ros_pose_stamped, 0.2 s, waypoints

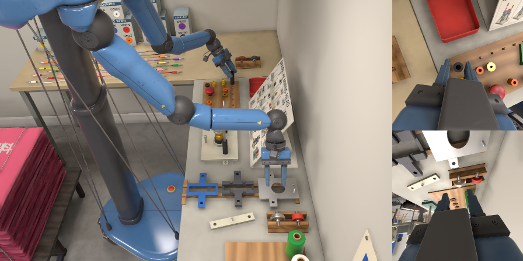R 592 -300 147, 0 -47 -88, 100 1 0, 44. L 449 464 75, 50 -29 -82, -50 -87 0, 36. Base. Camera 453 -1087 1175, -10 71 -69, 99 6 -9
right_pose: {position: {x: 0.5921, y: -0.2996, z: 0.1470}, orientation: {x: 0.684, y: 0.688, z: -0.170, w: 0.172}}
right_gripper: {position: 0.0437}
left_pose: {position: {x: 0.4495, y: 0.4640, z: 0.0748}, orientation: {x: 0.921, y: -0.245, z: 0.292, w: 0.079}}
left_gripper: {position: 0.0360}
base: {forward: 0.0000, left: 0.0000, turn_left: 0.000}

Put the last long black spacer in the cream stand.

right_pose: {position: {x: 0.5920, y: -0.2998, z: 0.1470}, orientation: {x: 0.684, y: 0.688, z: -0.170, w: 0.172}}
right_gripper: {position: 0.0442}
left_pose: {position: {x: 0.4489, y: 0.4643, z: 0.0734}, orientation: {x: 0.921, y: -0.245, z: 0.291, w: 0.078}}
left_gripper: {position: 0.0100}
base: {forward: 0.0002, left: 0.0000, turn_left: 0.000}
